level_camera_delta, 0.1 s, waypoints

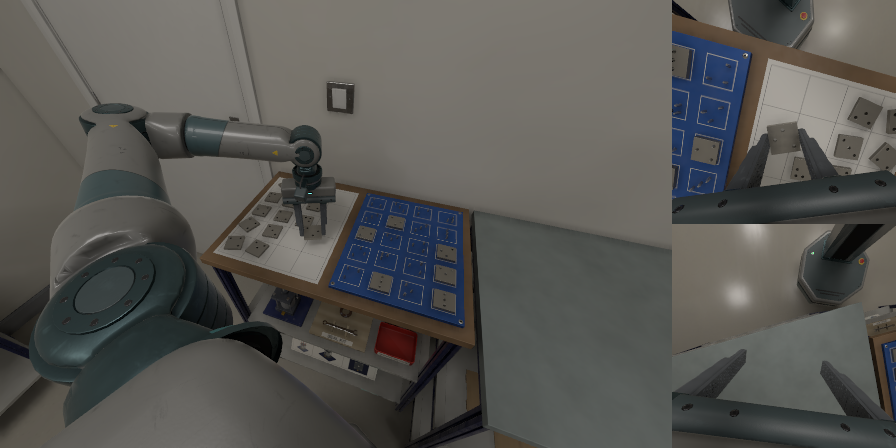R 571 328 17, 0 100 0, -72 0 69, 128. L -67 520 504, 0 100 0, -100 0 -7, 50. Base. Head 44 44. Camera 579, 0 70 71, 100 0 0

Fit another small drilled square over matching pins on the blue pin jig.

R500500499500500500500 L566495476500475500491 B500500500 E499500
